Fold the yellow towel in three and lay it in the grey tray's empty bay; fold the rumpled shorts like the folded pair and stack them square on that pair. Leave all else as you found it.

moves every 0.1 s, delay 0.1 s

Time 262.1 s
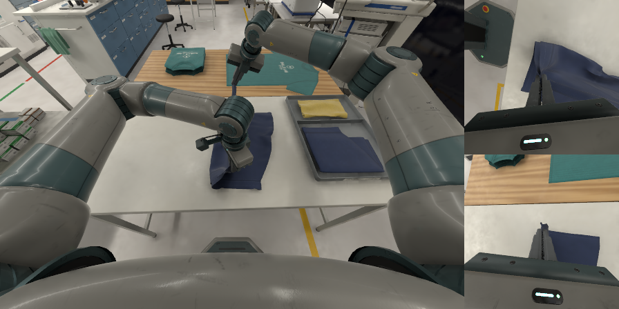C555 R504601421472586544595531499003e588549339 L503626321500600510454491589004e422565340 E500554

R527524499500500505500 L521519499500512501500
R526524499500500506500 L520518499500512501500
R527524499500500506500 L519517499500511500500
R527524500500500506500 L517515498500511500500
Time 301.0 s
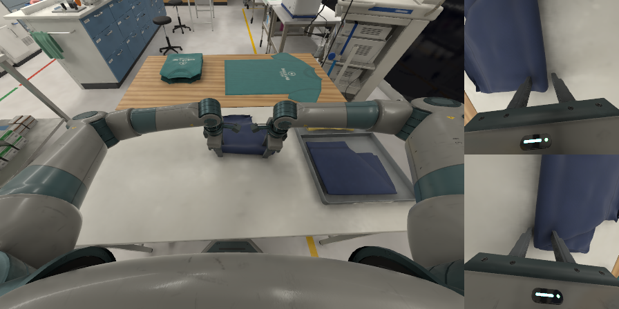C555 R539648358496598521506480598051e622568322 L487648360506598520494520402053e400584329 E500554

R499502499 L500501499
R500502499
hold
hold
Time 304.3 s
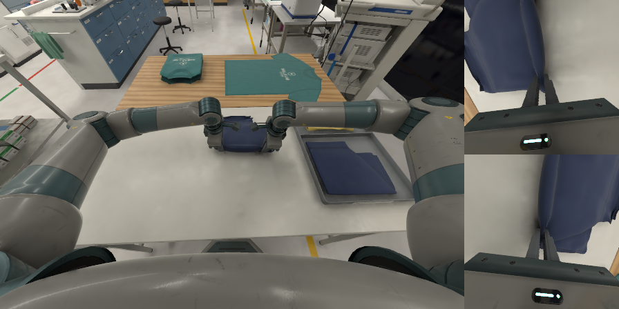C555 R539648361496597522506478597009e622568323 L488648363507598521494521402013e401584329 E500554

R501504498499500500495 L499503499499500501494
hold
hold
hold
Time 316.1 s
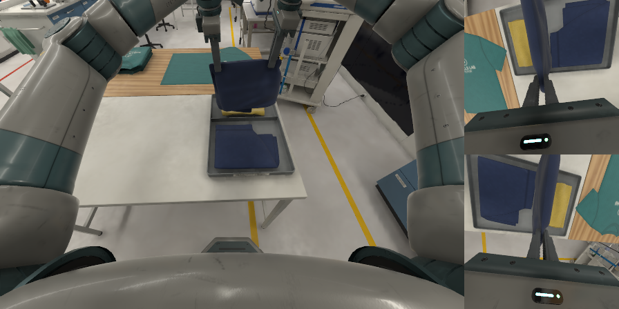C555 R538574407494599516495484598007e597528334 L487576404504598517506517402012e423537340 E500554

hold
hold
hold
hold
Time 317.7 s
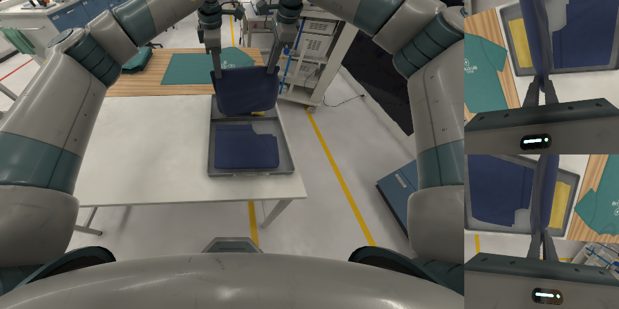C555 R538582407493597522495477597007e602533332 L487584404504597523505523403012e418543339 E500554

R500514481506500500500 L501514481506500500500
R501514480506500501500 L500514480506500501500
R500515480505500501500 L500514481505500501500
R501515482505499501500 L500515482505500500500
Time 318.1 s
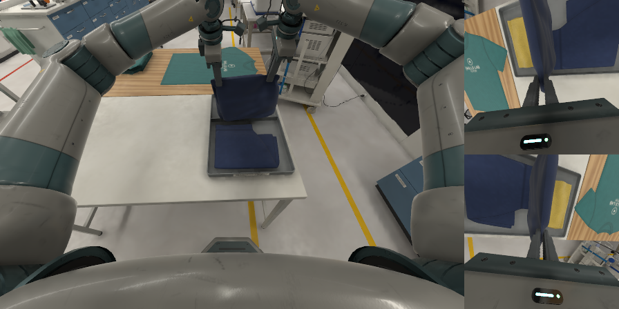C555 R538587402493596529495471596007e608536330 L487589400504596529505529405012e414546338 E500554

R501514483504499500500 L500515482504500500500
R500514483504500500500 L500516482504500500500
R500515483504500500500 L500515483504500500500
R500515482504500500500 L500515483504500500500
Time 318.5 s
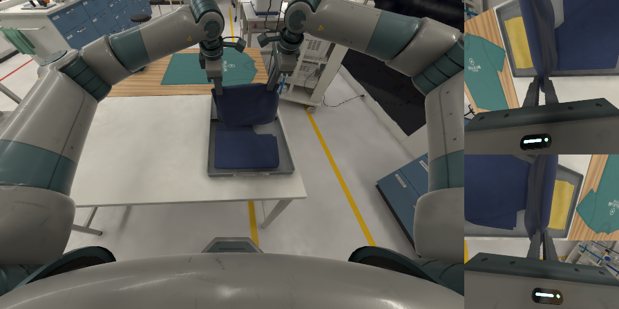C555 R538593396493594534495465594007e615540327 L488595393503593535505535407012e408551337 E500554

R501514483504500500500 L501514483503500500500
R501512485504500500500 L500513485503500500500
R500511487503500500500 L500511487503500500500
R500508490 L499508490
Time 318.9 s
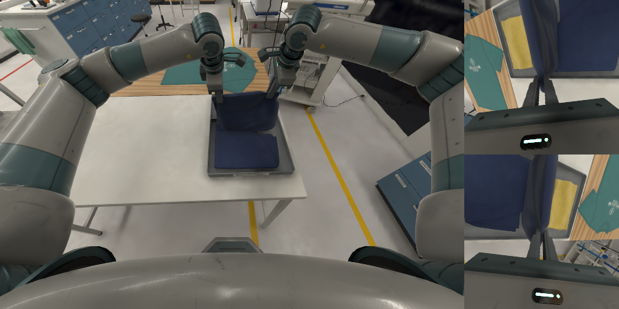C555 R539598391493592539495461592007e619543325 L488600388503592539505539408012e406555336 E500554

R500505493502500500500 L500505493
L500502496
hold
hold
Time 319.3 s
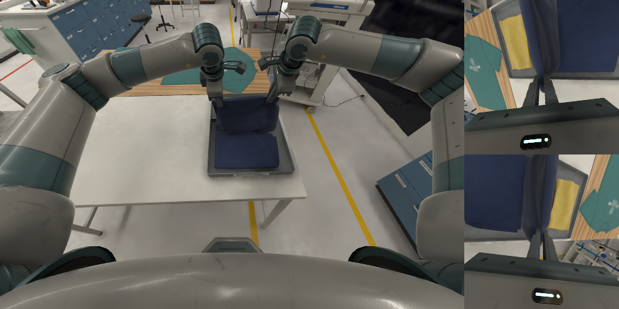C555 R539600389493591540495459591007e620544325 L488602386503591540505540409012e406556336 E500554

L499499498
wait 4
L499499499
hold
hold
R499501497 L499501497501500501500
R499503495501500500500 L499503495
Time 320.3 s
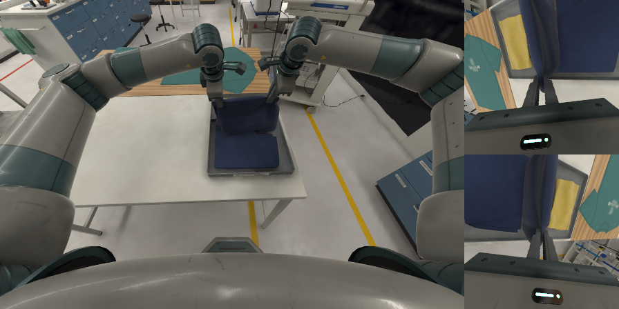C555 R539600389493591540495459591007e620544325 L488603386503591540505540409012e405556336 E500554

R500506491502500500500 L499507491502500500500
R500509488 L499510488502500500500
R500513484503500500500 L499514484503500500500
R500517481504500500500 L500516481504500500500
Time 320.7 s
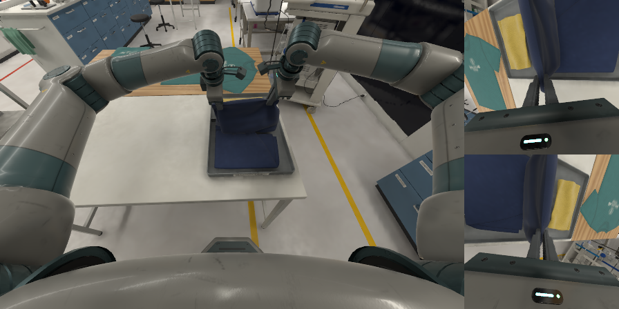C555 R539603386492591542495458591007e622546324 L488605384503590542505542410012e404558335 E500554

R500519479504499500500 L500519479504500500500
R500519478504499500500 L500519478504500500500
R500519478504500500500 L500519478504500501500
R500518478504500500500e508512494 L500519478504500501500
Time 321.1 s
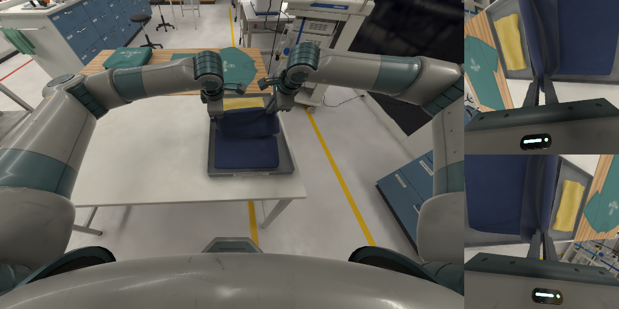C555 R539610380492589546495454589007e625551322 L488612377503588547505547412012e403563335 E500554

R500519478504500500500e506512495 L500518478504500501500
R500519478504500500500e507512495 L500518478503499500500
R500518477504500500500 L500518478503499500500
R501518477504500500500 L500518479503500500500
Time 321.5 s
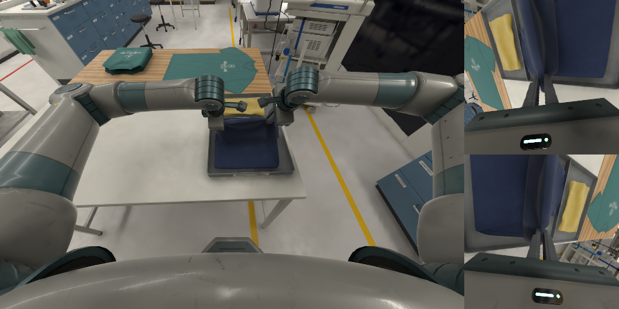C555 R539616374492587549495450587007e627554320 L488618371502586550504550414012e403567334 E500554

R501518477 L500517479
R500518477 L500517478
R500518476500500500500 L500516477
R500518476499500500500 L500517477499500500500
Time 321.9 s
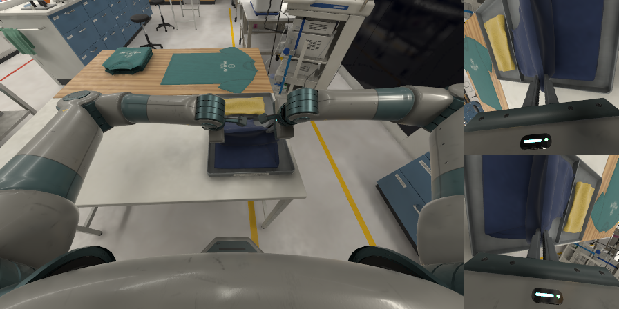C555 R539623365492585552495447585007e628560318 L488625363502585553504553415011e403573333 E500554

R501519475498500500500 L500516477
R501518475 L500516478498499500500
R501519475497500500500 L501516477497500500500
R501518475496500500500 L501517477495500500500
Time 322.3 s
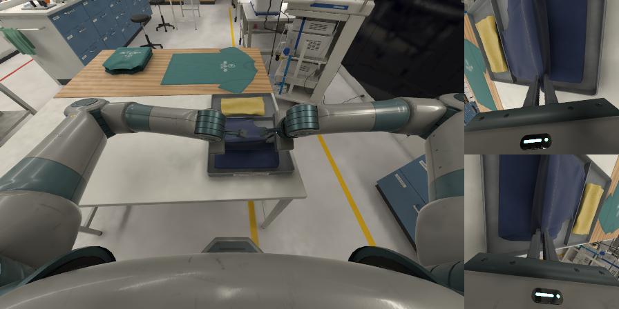C555 R540629358492586551495449586007e629563317 L489630357502585552505552415011e404577332 E500554

R501519474494500500500e500507498 L501517477493500500500
R501519474492500499500 L500517476492500500500
R500517477492500499500 L500514479492500499500
R500514480492500499500 L500512481492500499500
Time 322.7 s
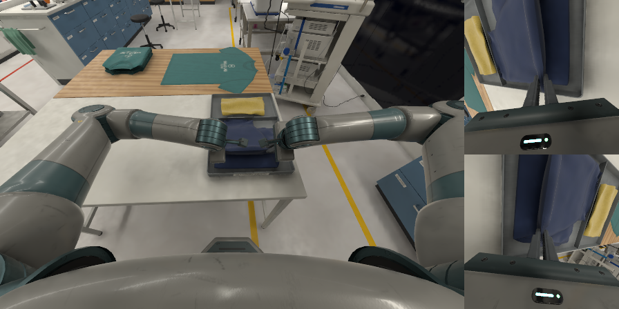C555 R540636349492590544495456589007e629567317 L489637348502589545505545411011e405582331 E500554

R500511484494500500500 L500509486494500500500
R500507488496500500500 L500506490496500500500
R500504493
L500501496
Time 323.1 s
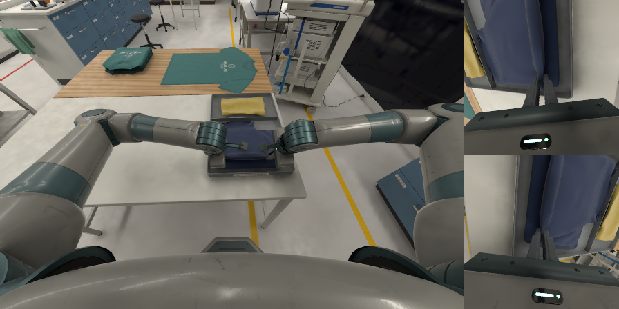C555 R540640344492592538495462592007e629569316 L490640344502592539505539408011e405584331 E500554

L499500498499500500500
hold
hold
hold
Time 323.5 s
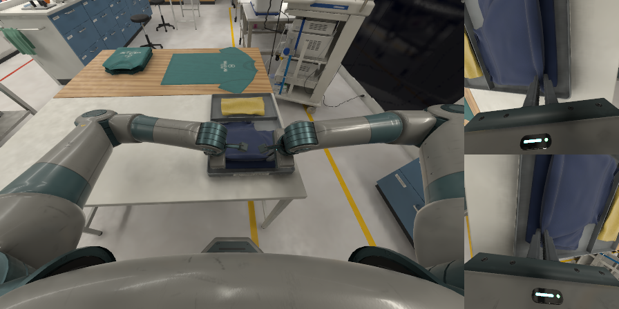C555 R540640344492592538495462592007e629569316 L489640344503592538505538408011e405584331 E500554

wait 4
R500499497 L500499497
R500499496 L500499496
R500499495 L500500495
L499500495
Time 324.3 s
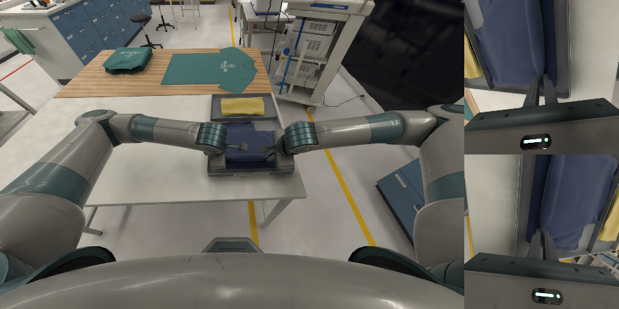C555 R540640343492592538495462592007e630569316 L490640343503592538505538408011e405584331 E500554

R500499496
hold
hold
hold
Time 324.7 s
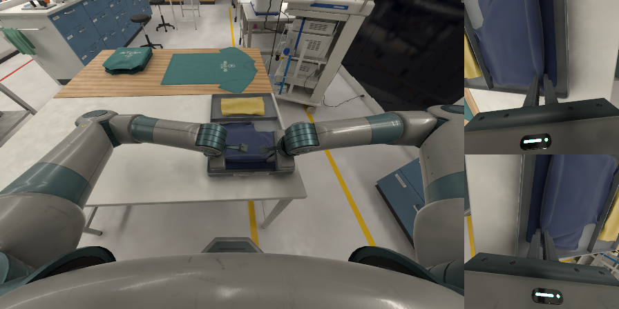C555 R541640342492592538495462592007e630569316 L490640342503592538505538408011e405585331 E500554

hold
R499500499499500500512 L499499498500500500510
L499499498500500500508
R499499499
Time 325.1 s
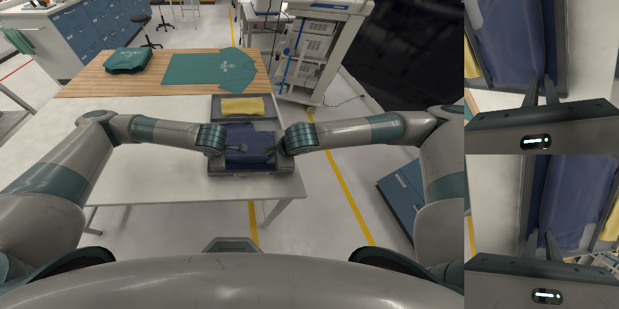C555 R540640342492593537495462593019e630569316 L489640342503592538505538408019e405585331 E500554

L500499499
hold
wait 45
R500499498500500500508 L499499498499500500508
R500499496498500500500 L499499496498500500500
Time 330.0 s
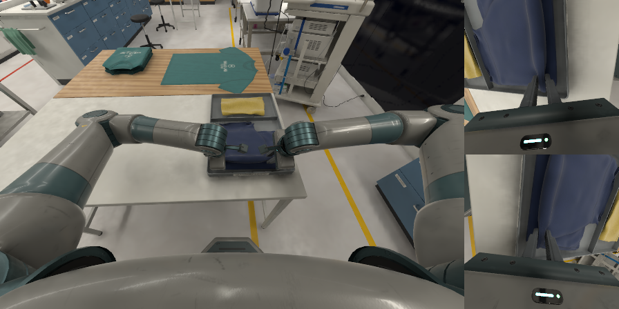C555 R540640342492593537495463593019e630569316 L490640342502592538505538408019e405585331 E500554

R500498494496500500508 L499498495496500500513
R499497494495500500500 L500498494495500500500
R499497494494500500500 L500497494494500500500
R499497494494500500500 L500497494494500500500
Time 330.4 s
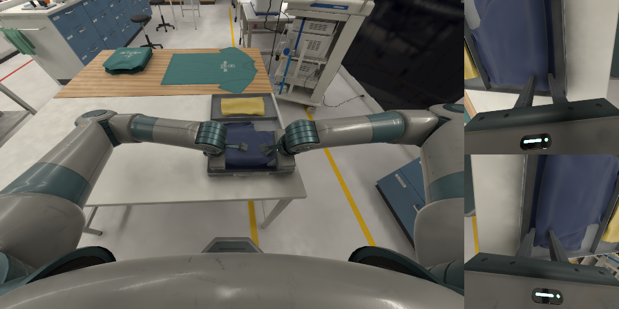C555 R541640341492594534495466594035e630568316 L489640341502594535505535406035e405584331 E500554

R499497495495500500500 L500497495495500500500
R499497496 L499498496
hold
hold
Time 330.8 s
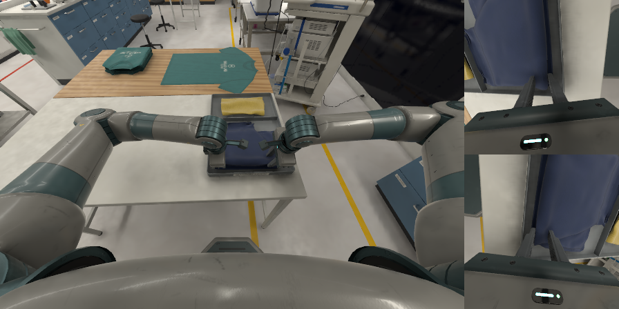C555 R540639340492596528495472596035e630567317 L489640339502596529505529404034e405584331 E500554

hold
L500499499
R500498498499500499504 L500497498499500499504
R500494497 L500494497
R500488496498499499508 L499488496498500499508
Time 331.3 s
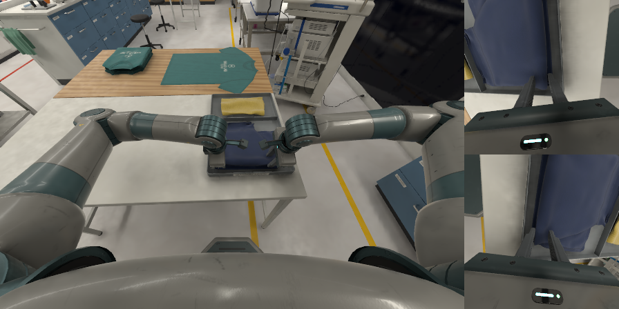C555 R540639339493596527495472596039e629566317 L489639339503596528505528404038e404583331 E500554

R500481495498499499500 L498481495497500499500
R502474495497500499519 L496472495497500499519e494475505
R505466495496500499500 L493465495496500499500e491459507
R509460496496500499517 L489460496496500499517e488456505
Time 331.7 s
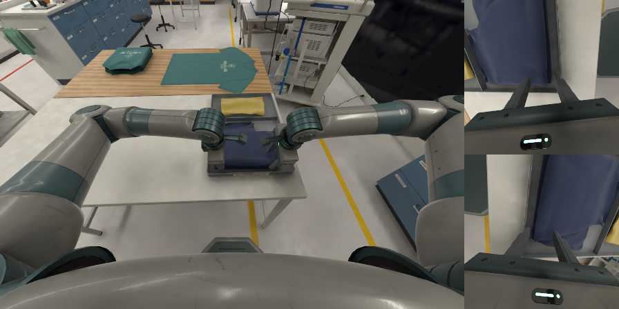C555 R541633338493597525494475597066e630561317 L489633338504597525505525403065e403576332 E500554

R513459496496500499500 L486459496496499500500
R516459497496500499512 L483460497495500500512
R519462498495500499500 L480462497495500501500
R522463498495500498512e514472486 L477463498495500502512e481467495
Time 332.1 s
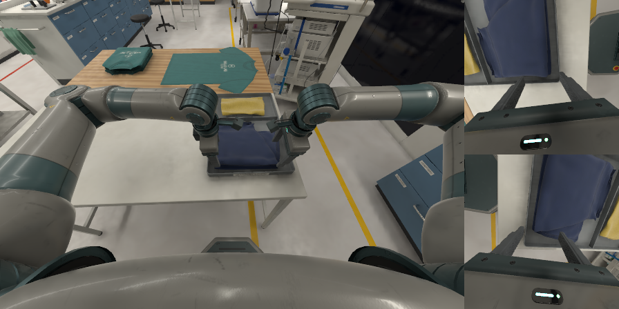C555 R545621337494598521494479598094e633553315 L485620337504598521506521402094e399566333 E500554

R524464498496500498500 L474465498496499502500e476458492
R528465499496501497511 L471466499496499502512e474460490
R531467499496501497500 L468467499496499502500
R531471499496501497508 L468470499496500502507
